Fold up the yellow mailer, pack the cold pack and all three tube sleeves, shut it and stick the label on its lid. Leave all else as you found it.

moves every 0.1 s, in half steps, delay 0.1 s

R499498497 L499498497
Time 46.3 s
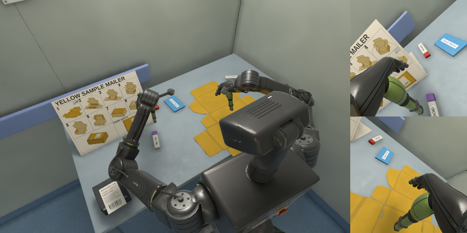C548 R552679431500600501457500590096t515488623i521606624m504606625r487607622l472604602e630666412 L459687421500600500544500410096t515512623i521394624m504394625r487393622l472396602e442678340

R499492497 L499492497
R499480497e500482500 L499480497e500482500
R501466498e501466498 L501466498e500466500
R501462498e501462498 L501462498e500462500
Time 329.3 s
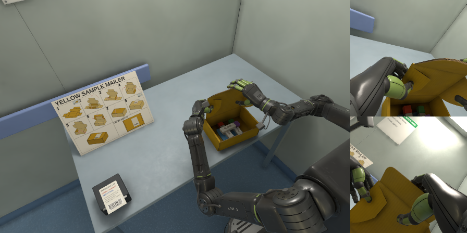C548 R561661421449557565455418537073t515503624i521591625m504591625r488591621l473593608e658679418 L535682423576547546551501414000t517455620i525441624m504439623r487438622l472438609e525703318

R531464446485500494500t501501500i500499500r500495500l500496502e468480504
R538450478477498501500i500499500m500499500r500499500l500499501e492472511
R544436514470496508500 Lt504474486i499523490m500511496l500503500
R549436535466496510500
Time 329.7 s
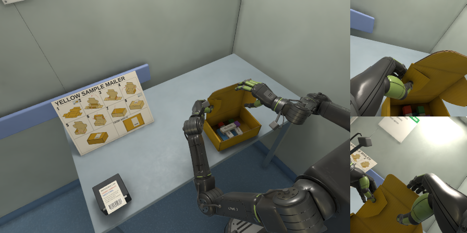C548 R568653414450567555454425548071t515504624i521589625m504591625r488589621l472591608e656675419 L535681423576547546551501414000t516454620i520440625m504439623r487438622l472438609e525703318

R551442542466496513500 Li501524489
R550460553466496513500 Lt505473485i503525488
R551480566465496512500
R554490573465496512500 Lt503473484i499523489
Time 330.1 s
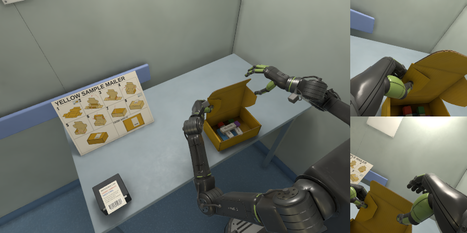C548 R578643423442574535458436565071t515504624i521589625m504590625r488590621l473590609e668674421 L534682423576547546552501414000t517455621i522440625m503439624r487438622l472441609e525703318

R554494573466496513500
R550502571466496513500
R548514567466496513500e562516483
R546534555466498513500e562524476
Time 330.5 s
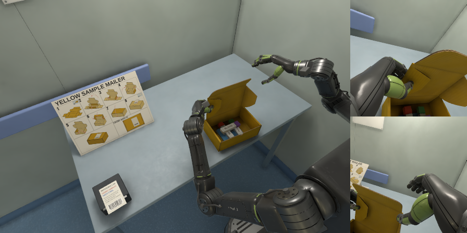C548 R588643439435575513461452578071t515504624i521589625m504590625r488590621l473590609e682677418 L535682423575547546552501414000t517454620i521440625m503439624r487439622l472441609e525703318

R546552545466498513500
R544564541465496512500
R539568538465496512500
R520568534466496513500
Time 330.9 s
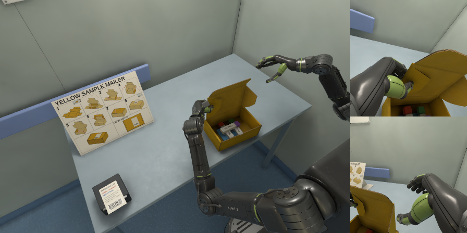C548 R598655448428569492462470588071t515504624i521589625m504590625r488590621l473590609e694685410 L535682423575547546552501414000t517454620i521440625m503439624r487439622l472441609e525703318

R501570530466498513500
R480574525465498512500 Lt502473485m501511495
R468576521466496510500
R462576519467496511500
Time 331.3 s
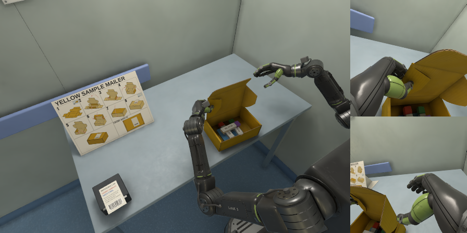C548 R597671454423558474462490592071t515504624i521589625m504590625r488590621l473590609e692692406 L535682423575547546552501414000t517454621i521440625m503439624r487439622l472441609e525703318

R464570519469496512500
R477542511480498508500
R492514501
Lt501474484m502511494
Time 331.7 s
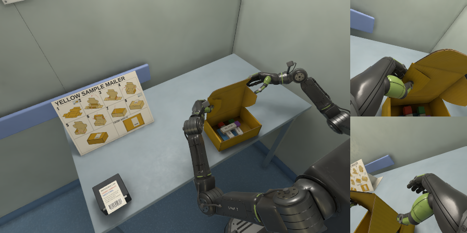C548 R590683456420546462459505591071t515504624i521589625m504590625r488590621l473590609e686696404 L535682423576547546552501414000t517454621i521440625m503439624r487439622l472441609e525703318

hold
hold
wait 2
R498498499
hold
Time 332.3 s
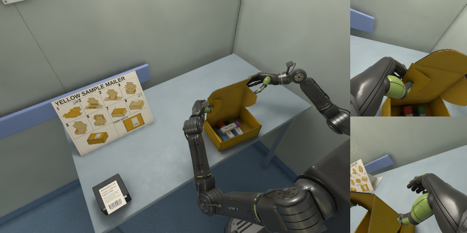C548 R590683456420547462460505591071t515504624i521589625m504590625r488590621l473590609e686696404 L535682423575547546552501414000t517454620i521440625m505439624r487439622l472441609e525703318

hold
hold
R497496473502502501500
R489496450i500499500r500497500l500499500 Lt500474485m500512494r500505499
R479496443t500511500i500494500m500497500
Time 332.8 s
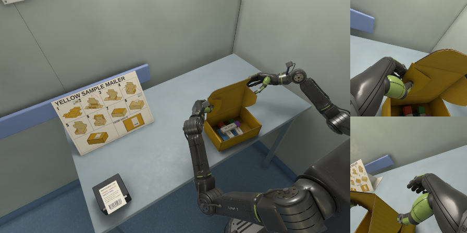C548 R589683453420547463460504592071t515504624i521589625m504590625r488590621l473590609e688698403 L535682423576547546552501414000t517454620i521440625m505439624r487439622l472441609e525703318

R471498447t500505500i500495500m500495500r500496500l500497500
R464498457t500504500i500495500m500495500r500495500l499499499
R463498469t500503500i500495500m500490500r500495500l499495499 Lt500474485i499524488r501506498
R465498477i500495500m500495500r500495500
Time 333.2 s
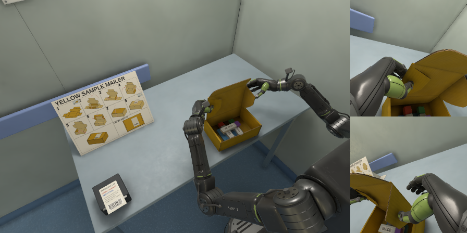C548 R583683443419547464461504592058t515511624i521583625m504585625r488584621l473583611e684700401 L535682423575547546552501414000t517454620i521440625m504439624r487439623l472441609e525703318

R472498485t500509500i500490500m500491500r500490500l499496498
R474498489t500509500i500495500m500495500r500495500l500499499
R477496494t500508500i500491500m500490500r500491500l500492500
R485498497t500498500i500488500m500488500r500488500l500488500
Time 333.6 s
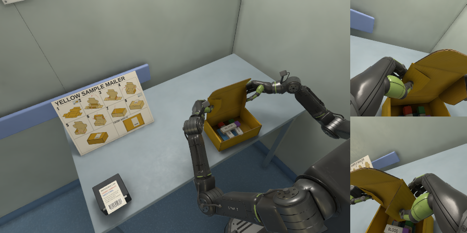C548 R576683440420547463460504592041t515519625i521575625m504575625r488576622l473578609e680701402 L535682423575547546552501414000t516454620i520440625m504439624r487439623l472441609e525703318

R494498501i500488500m500488500r500488500l500488500
R499498502t501503500i500495500m500497500r500494500l500495500
Rt501513498i500501499m500503499
R498498499t501517498i500499499m500501499r500498500l500498500
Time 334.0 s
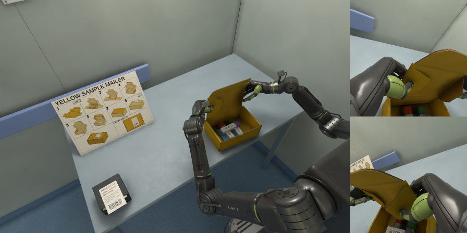C548 R575683441420547463460504592031t515518625i521564626m504565626r488564622l472566609e679701402 L535682423576547546551501414000t516455621i520440625m504439624r487439623l472441609e525703318

R499498502i500496499m500498499r500497500l500497500
R499500502t501509498r500498499
R499500502t501508498i500495499m500496500r500498499l500497500
Rt501509498i500495499m500496500l500497500
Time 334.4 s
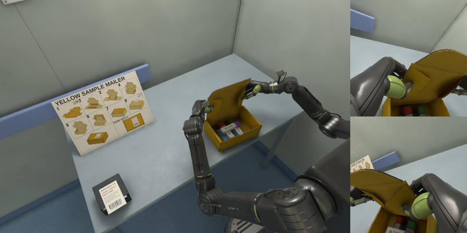C548 R575683441419547463460503592017t515531623i521562625m504564624r488562621l472563609e678701402 L535682423576547546551501414000t516454620i520440625m504439624r487439623l472441609e525703318

R499498502t500509498i499494498
Rt500509498i499493498m500496499l500498500
R498498499t500509497i499493498m500496499l500498500 Lt499474485
R500498500t501509497i500492498m500496499l500498500
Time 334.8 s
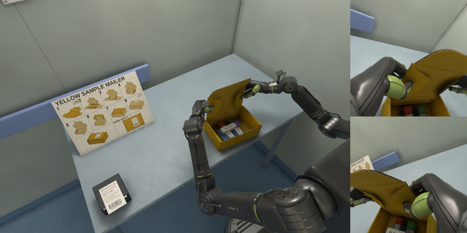C548 R574683442419547464460503592008t516536622i521559624m504560624r488561621l472560609e678701402 L535682423576547546551501414000t516455621i520440625m504439624r487439623l472441609e525703318

Rt501509497i500492498r500499500l500498500
Rt501509497i500492498m501496499
Rt500510497i500491497m501496499l500498500
Rt501512496i499490497m500495499r500499500
Rt501513495i499489496m500495498l500498500
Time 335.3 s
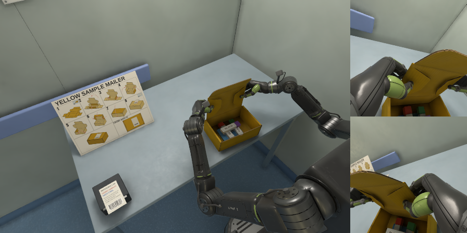C548 R574683442419547464461503592002t516540622i521557625m504557625r488560621l472557609e678701402 L535682423576547546551501414000t516455621i520440625m504439624r487439623l472441609e525703318

Rt501515495i499488496m500494498r500499500l501498500
Rt501516494i500487495m500493497r500498500
R495498504500496500500t501517493i500486495l500498500 L498500499498496499500
R489498509500494500500t502519492i499485494m501492497l500498500 L496500499498492499500
R485498511502492501500t502521491i498485494m501492497r500498499 L493500500500492500500
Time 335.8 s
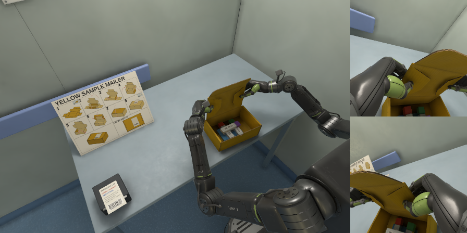C548 R573683443420547462459504591002t516539623i522556625m504556625r488558621l472554610e677700403 L534682423574547548554501416000t516455621i520440625m504439624r487439623l472441609e526703318

R483498510502492501500t502522490i498484493m501491496l501498500 L493500500500492500500
R484498508500492500500t502524489i499483493 L493500500500490500500
R487498508501492498500t501518492i500487495m500493497l500499500 L494500501500490500500
Rt500506498i500496498m500498499l500500499 L497500500
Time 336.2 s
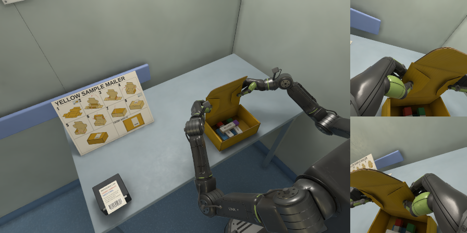C548 R570683446423547457453503588001t516539623i521556625m504556625r488557620l472553610e673698406 L533682424571547552559501419000t516455621i520440625m504440624r487440622l472441609e526704317

R498498499500498500500t500499500i499501500m500501500r500502500l500502500
R503498495t500497500i499503500m500503500r500504500l500505500
R506496495t500495500i500505500m500505500r500506500l500506500
R506496495t500486501i500512500m500512500r500511501l500514500
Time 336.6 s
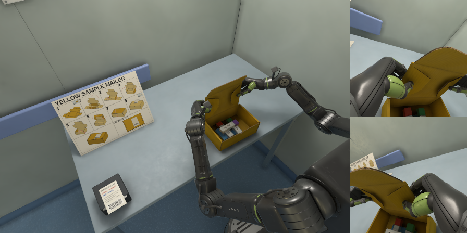C548 R571683445423547456452503588010t515535623i520560625m504560625r488561620l472557609e674698406 L533682424571547553559501419000t516454621i520440625m504440624r487440622l472441609e526704317

R505498496t500485501i500513499m500514499l500511500 Lt498474485
R505498496t500486501i500508500m500508500l500509500
R507496497t500489500i500504500m500504500r500505501l500508500
R512496501t500486499i500506500m500506500r500509501l500512500
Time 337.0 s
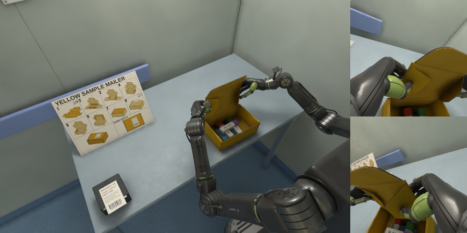C548 R572683445423547456452503588039t515518624i520572625m504572625r488570621l472571610e675698406 L533682424571547553559501419000t516454621i520440625m504440624r487440622l472441609e526704317

R515498503t500488499m500506500
R516498504t500495500
R516498504t500497501i500509501m500509501r500509500l500509500
R515498506t500499501m500508500l501507500
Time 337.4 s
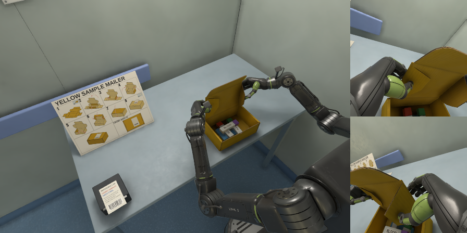C548 R575682446423547456452503588057t515507624i521580625m504580625r488580622l472583610e677698405 L533682424571547553559501419000t516454621i520440625m504440624r487440622l472441609e526704317

R515498510t500500501m500506500l501505499
R516498512
R517498514t500496500i500506499m500506500r500506500l500506499
R526498526
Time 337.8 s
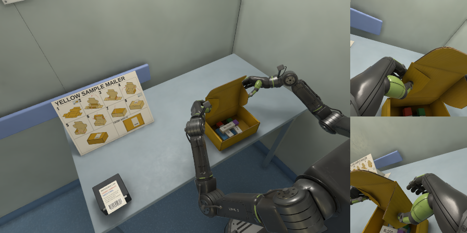C548 R578683449423547456452503588066t515506625i521587626m504587625r488587622l473589609e679697406 L533682424571547553559501419000t516454621i520440625m504440624r487440622l472441609e526704317

R536492538501500498500
R546464528511500488500m500501500
R549436508519500477500
R540418496523502472500 L500500497
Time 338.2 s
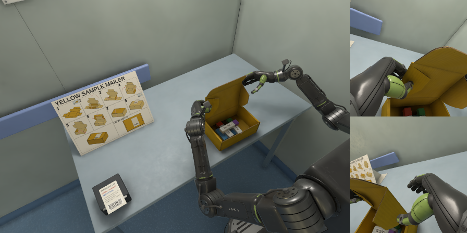C548 R588676455428556460452501588073t515503624i521591625m504591625r488591622l473593608e684690410 L533682424571547553559501419000t516454620i520440625m504440624r487440622l472441609e526704317

R523416492523502472500
R496414492524502470500
R471412492524502470500
R458412490524502470500
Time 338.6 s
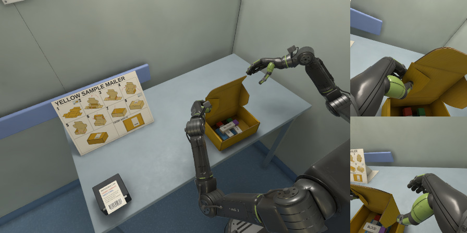C548 R588659454441576473454496589073t515503624i521591625m504591625r488591622l473593608e679674420 L533682424571547553559501419000t516455621i520440625m504440624r487440622l472441609e526704317

R454416489523502472500
R443432484524502473500
R429454479524502473500
R417474475523502472500
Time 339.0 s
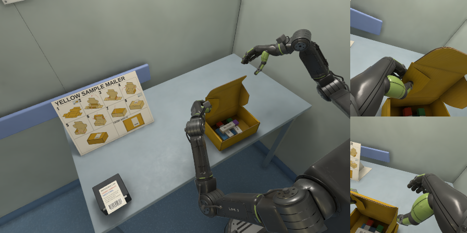C548 R577645452459590488454491588073t515503624i521591625m504591625r488591622l473593608e662657425 L533682424571547553559501419000t516454621i520440625m504440624r487440622l472441609e526704317

R408486474523502472500
R405492471525502471500
R405492471525502471500
R408492471523502472500
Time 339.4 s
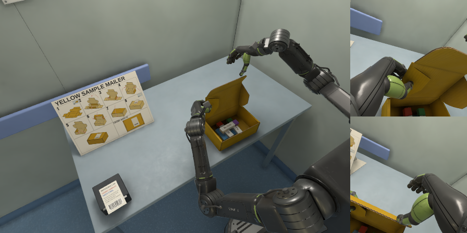C548 R558643447479598505453486587073t515503624i521591625m504591625r488591622l473593608e641644421 L533682424571547553559501419000t516454621i520440625m504440624r487440622l472441609e526704317

R414492473520502475500
R446496483515500486500 Lt497474485i499525488r501504499
R483498493
R503500500502500501500
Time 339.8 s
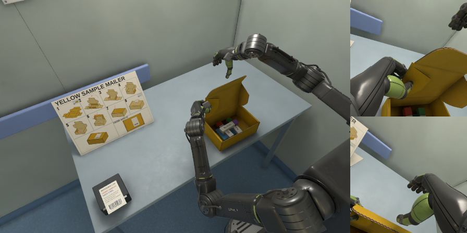C548 R546642444492598515451483586073t515503624i521591625m504591625r488591622l473593608e629637415 L532682423571546553559501419000t516455621i523440625m504440624r488440623l472441609e526704317

Li497523489
R504504501
R510532493 L503500495505500503500
R519560484t500501500i500498500r500497500l500497501 L507500490510500507500i498524488
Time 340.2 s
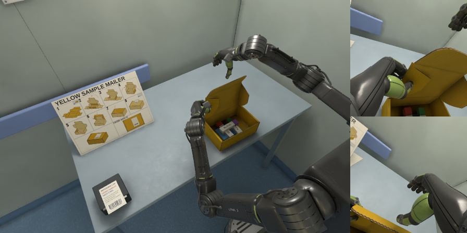C548 R546645444491598516451482586073t515503624i521591625m504591625r488591622l473593608e630640416 L532682423571546553559503419000t516455621i521440625m504440624r488440623l472441609e527704316

R525556471t501512500i500492501m500497500e527542517 L508500489511500508500
R528536461t500504500i500497500m500496500e528516515 L508502489514498508500
R532530452498502499500t501515499i500491500m500495499e531500515 L510502485516498509500
R534534446t499496500i501500500m500498500r500498500l500499500e534496515 L510504483519500511500e522524476
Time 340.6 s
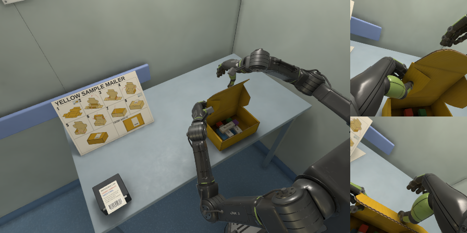C548 R552655436491598516452482586057t515513624i521584625m504587625r488588622l473590609e636645419 L534682421567545558559514421000t516455621i523441625m505440624r488440623l472441609e529708312

R532540449497500498500t499493500e529506511 L509504484521500512500e524524473
R527542455495498497500t499490500i500501500m500498500r500496500l500497500 L509506487522500511500
R524548463492500494500t499492500m500497500 L508506486522500511500i497522489r500506498
R521552468487500493500t498498500i500496500m500495500r500496500l500495500 L506504485520498510500
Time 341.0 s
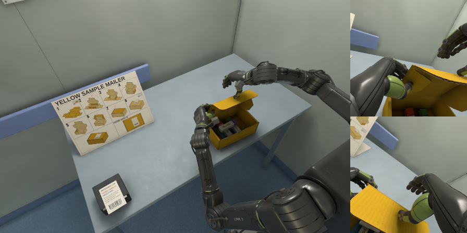C548 R557663426492599513452485586058t517511624i521584625m504584625r488584622l473587609e641648421 L536683418564541564556531424000t514456621i522443624m505439624r488437624l472441609e533712305

R517552476486500492500t498509500i500496500m500499500l500497500 L505502486519498511500t500472484i498520490r501509497
R514548483487500491500t499522497i500490499m500496499r500496500l500496500 L505500489517500510500
R511544488487500491500t501535492i499484498m500492499 L505498489517500507500t504470483i501520489m500511494
R507538493487500491500t502537488i499481496m500489498r500494500l500495500 L505498489515498506500
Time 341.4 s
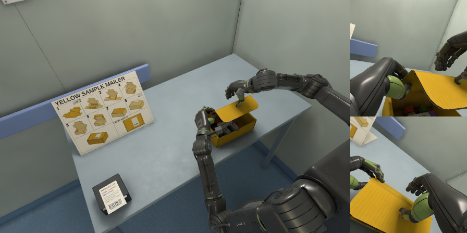C548 R560673421498600502451497587033t514527622i521572624m504579624r488580622l473582609e641653421 L537685415561537570554544429000t510457621i518443624m504440623r488438623l472441609e536715300

R503528495487500493500t504526491i500486497m500489498 L507498490511500505500
R501518498487500493500t500479505i501507502m500501502 L507496493508500503500t507469482i503521489m500509496r500506498
R500518500487498493500t500471506i501510502e500498500 L506492495506500502500
R501516498490498493500t500469505i501511502e502494501 L505492494506502502500t506475487i502516492m501506497r500505499
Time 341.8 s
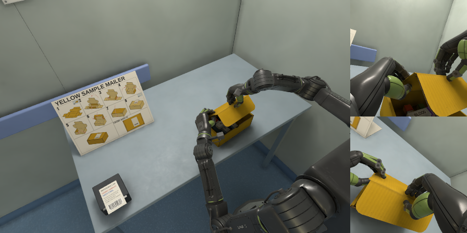C548 R561677420504600493451508587036t515523624i521573625m504575625r488576622l473578609e641654420 L538686414560535572553551432000t509458622i518445623m503441623r487438623l472441610e537715297

R503508500494500495500t501482501i500502500e502494501 L502496497500510503500t502491496i501504498m501502499r500502500
R501504498 L502496501493518503500t500501500i500498500m500499500r501499500l500499500
Rt500510499i500496499m500498499r500495500l500494500 L502496504490522503500t501502500i500495501m500496500r501497499l500497500
Rt500517498i500496499 L505498503488522503500t501503500i499494501m500494500r501495499l500495500
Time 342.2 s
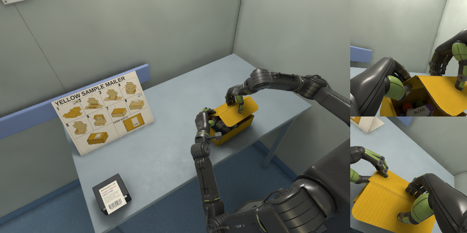C548 R561678420506599490451512586053t515508625i521575625m504576626r488574622l473576609e641653421 L538686414566539564544550425006t508462622i518443623m504440623r488437623l471440610e531712298

Rt501516499m500497499 L505496503488522503500t504513501i500488502m500490502r500491499l500489500
Rt501511499 L503496502490522503500t507515501i502491502m500494502r499493499l501489500
Rr500498499 L503498502490522503500t508514501i503494502m500496502r499497499l501491499
L503500502489520505500t507513500i503494501m500495501r500497500l501494499
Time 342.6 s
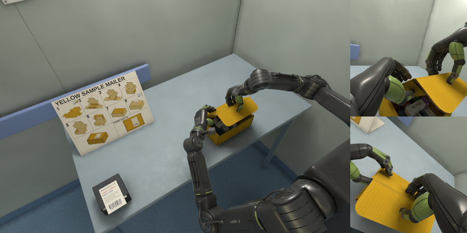C548 R561678420506599490451512586040t515519624i521572625m504575625r488571622l473572609e641653421 L539686414575545549530544415032t514478624i519432625m504431625r488429622l472427609e525707303

L498498499493514503500t505514500i502491500m500491501r500493500l500492500
L492500494t503511500i501492500
L490500490t501506500
L490500490t498501501i500493500m500493500r500493500l500494500
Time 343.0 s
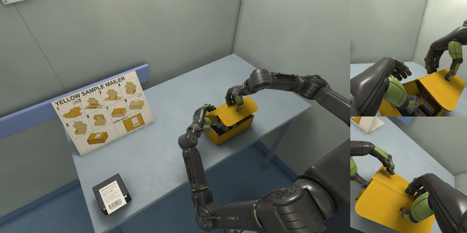C548 R561678420506599490451512586039t515520624i521572624m504575625r488570621l473572609e641653421 L537686413577547543524542412054t518492624i521423625m504423626r487422622l472420609e523705305

L489498492t497500501i500492500m500492500r500492500l501493500
Rt500503500i500501501m500499500 L486498492i500493500
Rt500501500i500502501 L485496494l500498500
Rm500500501r500501500 L483496493t499505500i500494500m500494500r500494500l500497500
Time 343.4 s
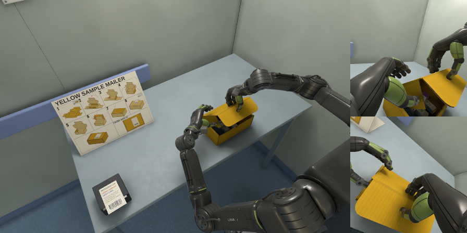C548 R561678420506599490451512586039t515520624i521574625m504574625r488570621l473572609e641653421 L534686412577547543524542412062t516492625i521415625m504415626r487414622l473412609e522704304

Rt501500500i500501500 L467494491l500497499
Ri500501500m500501500 L453490491l500497499
Rt500501500r500505500l500506500 L467490494l500497499
Rt500500501 L490494497
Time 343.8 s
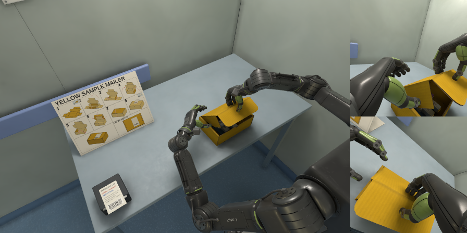C548 R561678420506599490451512586042t515518624i521575625m504575625r488572621l473574609e641653421 L526685410577547543524542412072t515497625i521410626m504410626r487409622l472408608e520702304

Rl500504500
Rt500501500
hold
R503498500
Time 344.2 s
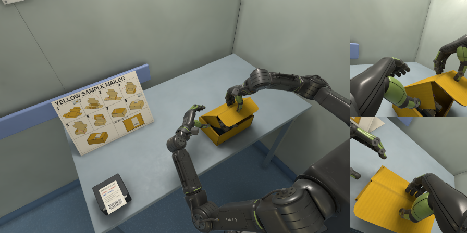C548 R561678420506599490451512586043t515517625i521575625m504575625r488576621l472578609e640653421 L526685410577547543524542412072t515497625i521410626m504410626r487409622l472407608e520702304

hold
R501498498t501503500 L506500499
L507500500
hold
